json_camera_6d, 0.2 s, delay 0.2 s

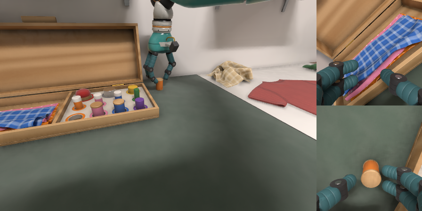R 7 -104 503, -3 83 55, -84 28 -46, 34, tips 0 -26 146, 12 25 146, -12 25 147. L -378 28 204, -27 -2 96, 77 60 23, 29, tips 0 24 145, 12 -23 147, -12 -23 147. Base. Head -24 30. Camera 210, 0 -87 -50
{"right": {"position": [0.007, -0.104, 0.503], "rotation": [0.538, 0.479, -0.693, -0.842, 0.280, -0.461], "gripper": 0.034, "thumb": [0.000, -0.026, 0.146], "index": [0.012, 0.025, 0.146], "middle": [-0.012, 0.025, 0.147]}, "left": {"position": [-0.378, 0.028, 0.204], "rotation": [0.578, -0.803, 0.147, 0.771, 0.596, 0.225], "gripper": 0.029, "thumb": [0.000, 0.024, 0.145], "index": [0.012, -0.023, 0.147], "middle": [-0.012, -0.023, 0.147]}, "base": [0.000, 0.000, 0.000], "head": [-0.418, 0.524]}

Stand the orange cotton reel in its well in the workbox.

{"right": {"position": [0.007, -0.099, 0.506], "rotation": [0.539, 0.479, -0.693, -0.842, 0.280, -0.461], "gripper": 0.034, "thumb": [0.000, -0.026, 0.146], "index": [0.012, 0.025, 0.147], "middle": [-0.012, 0.024, 0.147]}, "left": {"position": [-0.378, 0.028, 0.204], "rotation": [0.578, -0.803, 0.147, 0.771, 0.596, 0.225], "gripper": 0.030, "thumb": [0.000, 0.024, 0.145], "index": [0.012, -0.024, 0.147], "middle": [-0.012, -0.023, 0.146]}, "base": [0.000, 0.000, 0.000], "head": [-0.418, 0.524]}
